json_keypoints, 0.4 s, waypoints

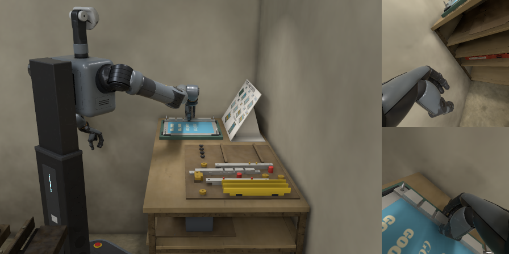R 732 -80 927, 2 1 -100, 75 66 2, 21, tips 17 34 123, 26 71 124, 6 71 124, -15 71 121. L 291 261 787, 1 0 -100, -100 0 -1, 30, tips 17 -24 124, 26 -70 125, 6 -70 125, -13 -41 66. Base. Camera -1003 -1460 1597, 75 59 -31, 62 -78 1
{"right": {"points": [730.2, -80.7, 1046.7, 716.9, -93.2, 926.3, 747.2, -66.3, 927.0], "thumb": [17.0, 34.1, 123.0], "index": [25.8, 71.4, 124.2], "middle": [5.6, 71.0, 124.2], "ring": [-14.7, 70.8, 120.8]}, "left": {"points": [290.0, 261.3, 907.4, 265.8, 261.2, 787.3, 315.6, 261.2, 787.5], "thumb": [16.5, -23.7, 123.8], "index": [25.6, -70.1, 124.9], "middle": [5.6, -69.9, 124.9], "ring": [-13.1, -40.6, 66.5]}, "base": [0.0, 0.0, 0.000]}

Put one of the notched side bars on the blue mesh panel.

{"right": {"points": [730.0, -80.8, 1047.9, 707.6, -101.4, 927.4, 756.0, -58.5, 928.4], "thumb": [17.0, 17.5, 123.0], "index": [26.9, 81.1, 124.2], "middle": [5.6, 80.4, 124.2], "ring": [-15.9, 80.0, 120.8]}, "left": {"points": [290.0, 261.2, 907.5, 265.6, 261.1, 787.4, 315.6, 261.0, 787.6], "thumb": [16.6, -23.5, 123.8], "index": [25.5, -70.1, 124.9], "middle": [5.6, -69.8, 124.4], "ring": [-13.4, -40.7, 66.0]}}
